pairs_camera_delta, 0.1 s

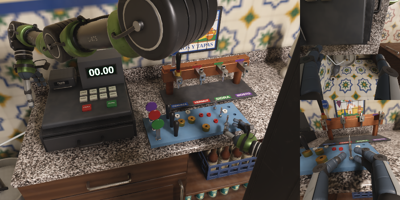R 353 104 1035, -20 -53 83, 98 -15 14, 18, tips 0 -18 145, 12 18 147, -12 17 147. L -455 -28 961, 4 80 60, 9 60 -80, 126, tips 0 75 145, 12 -74 147, -12 -74 147. Base. Camera 1687, -4 -80 -60

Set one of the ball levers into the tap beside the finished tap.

R: position x=-1 y=-6 z=+9 rotation rx=-0.1 ry=+0.1 rz=+0.0 grip=+1 thumb thumb_x=+0 thumb_y=+0 thumb_z=+0 index index_x=+0 index_y=+0 index_z=+0 middle middle_x=+0 middle_y=+0 middle_z=+0 | L: position x=+0 y=+0 z=+0
